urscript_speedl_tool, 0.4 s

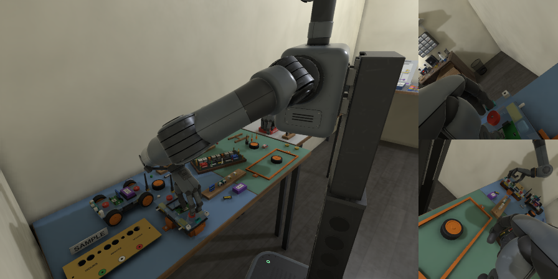R 318 512 1169, 0 100 -1, -59 -1 -80, 31, tips 17 14 109, 27 79 110, 6 44 75, -13 40 67. L -93 550 624, 6 99 -9, -70 11 71, 38, tips 18 -22 123, 26 -76 125, 6 -76 124, -13 -40 67. Base. Camera 632, -1 42 91, 100 4 0

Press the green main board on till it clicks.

speedl(in_tool([0.000, 0.000, 0.002, 0.00, 0.00, 0.00]), a=5) # right
rq_move(172) # right
set_thumb([0.000, 0.000, 0.000]) # right
set_index([0.000, 0.000, 0.000]) # right
set_middle([0.000, 0.000, 0.000]) # right
set_ring([0.000, 0.000, 0.000]) # right
speedl(in_tool([0.002, -0.001, -0.001, -0.01, 0.01, 0.00]), a=5) # left
rq_move(138) # left
set_thumb([0.002, -0.008, -0.001]) # left
set_index([0.000, 0.000, 0.000]) # left
set_middle([0.000, 0.000, 0.000]) # left
set_ring([0.000, 0.000, 0.000]) # left
set_base([0.000, 0.000, 0.003])
